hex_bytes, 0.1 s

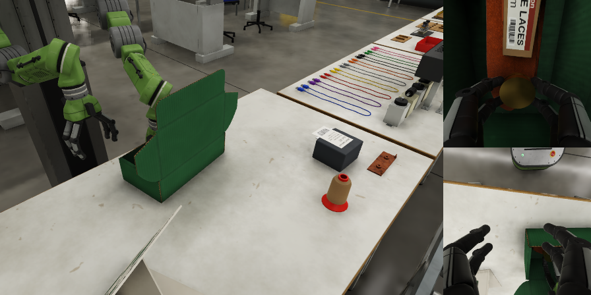R -353 536 724, 13 99 -10, 59 0 81, 90, tips 18 -53 147, 18 53 147, -18 53 147, -18 -54 147. L -159 623 734, 0 100 0, 80 0 -59, 43, tips 19 30 146, 18 -29 146, -18 -27 146, -18 28 146. Base. Camera 663, 2 60 80, 100 -3 0

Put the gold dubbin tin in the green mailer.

80080080080080080047C800800800800800800800800800800800800800800800800800800C6380A8A88447ED7088787ED7278597ED8DA85A800800800
